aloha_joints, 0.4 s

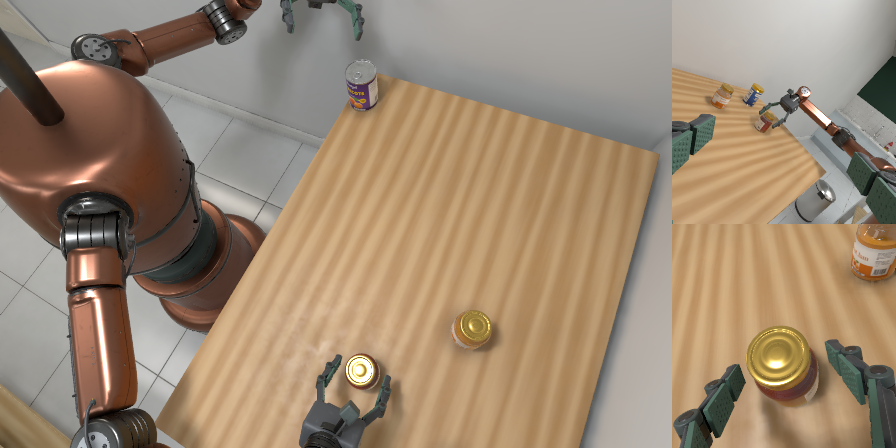R joints -13 80 30 69 -56 84 -81, 504 -633 73, 44 53 -72, 77 -64 0, 93. L joints 70 40 -8 88 126 -78 160, 671 21 317, -18 -98 -7, -91 14 38, 138. Torso joints 198. Camera 560 -690 917, 0 42 -91, 94 -30 -14
[1.218, 0.694, -0.144, 1.544, 2.203, -1.354, 2.801, 1.00, -0.222, 1.401, 0.528, 1.205, -0.969, 1.466, -1.413, 0.67, 0.198]

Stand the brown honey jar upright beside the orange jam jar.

[1.218, 0.693, -0.144, 1.543, 2.203, -1.354, 2.800, 1.00, -0.208, 1.390, 0.503, 1.213, -0.976, 1.446, -1.419, 0.31, 0.198]
